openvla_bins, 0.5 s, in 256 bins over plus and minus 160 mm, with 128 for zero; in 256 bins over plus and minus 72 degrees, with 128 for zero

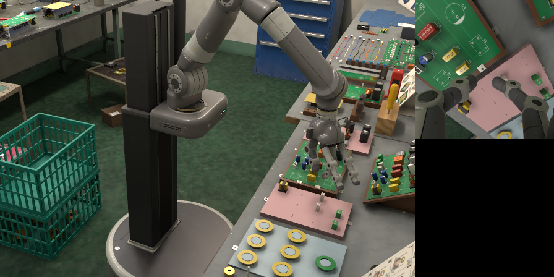R 354 97 1460, 1 91 42, 44 37 -82, 23, tips 0 -24 176, 30 125 157, 0 22 178, -30 125 156. Base. Camera 881, 3 -87 -49

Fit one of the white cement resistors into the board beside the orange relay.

130 155 99 130 77 98 39 128 128 128 128 128 128 128 128 128 128 128 128 128 128 128
